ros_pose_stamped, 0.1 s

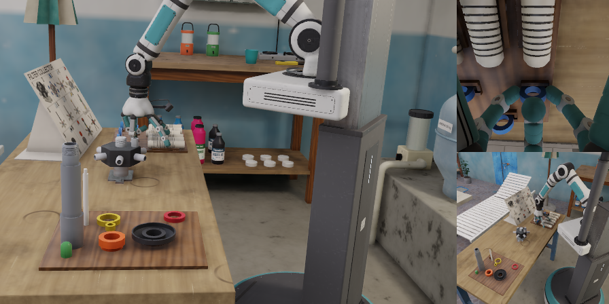R 561 159 22, 0 0 -100, 31 95 0, 93, tips 0 -119 127, 110 -36 130, 14 19 147, 13 -17 93, -22 -7 147. Base. Camera -483 1528 482, 44 -85 -27, -88 -47 6
pose: {position: {x: 0.5606, y: 0.1590, z: 0.0221}, orientation: {x: 0.159, y: 0.987, z: -0.001, w: 0.001}}
gripper: {position: 0.0925}
thumb: {thumb_x: 0.0000, thumb_y: -0.1188, thumb_z: 0.1269}
index: {index_x: 0.1105, index_y: -0.0356, index_z: 0.1301}
middle: {middle_x: 0.0137, middle_y: 0.0186, middle_z: 0.1467}
ring: {ring_x: 0.0127, ring_y: -0.0166, ring_z: 0.0931}
little: {little_x: -0.0221, little_y: -0.0072, little_z: 0.1468}
base: {forward: 0.0000, left: 0.0000, turn_left: 0.000}

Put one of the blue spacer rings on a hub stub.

pose: {position: {x: 0.5605, y: 0.1588, z: 0.0240}, orientation: {x: 0.159, y: 0.987, z: -0.001, w: 0.001}}
gripper: {position: 0.0777}
thumb: {thumb_x: 0.0000, thumb_y: -0.1186, thumb_z: 0.1265}
index: {index_x: 0.1117, index_y: -0.0359, index_z: 0.1289}
middle: {middle_x: 0.0063, middle_y: 0.0125, middle_z: 0.1424}
ring: {ring_x: 0.0127, ring_y: -0.0165, ring_z: 0.0931}
little: {little_x: -0.0152, little_y: -0.0026, little_z: 0.1431}
